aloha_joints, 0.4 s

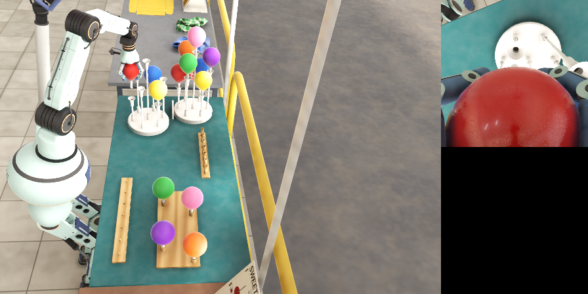R joints -52 19 96 -8 60 25, 305 384 308, 0 -1 -100, 86 51 0, 51, tips 0 -35 145, 28 15 145, -28 16 145. Torso joints 271. Base. Camera 161 -1459 1435, 25 72 -65, 96 -26 8
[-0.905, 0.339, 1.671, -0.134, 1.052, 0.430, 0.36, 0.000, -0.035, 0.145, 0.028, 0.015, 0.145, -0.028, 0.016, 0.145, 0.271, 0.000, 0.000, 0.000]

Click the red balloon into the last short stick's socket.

[-0.898, 0.394, 1.711, -0.131, 0.949, 0.413, 0.25, 0.000, -0.031, 0.144, 0.021, 0.011, 0.143, -0.022, 0.013, 0.144, 0.271, 0.000, 0.000, 0.000]
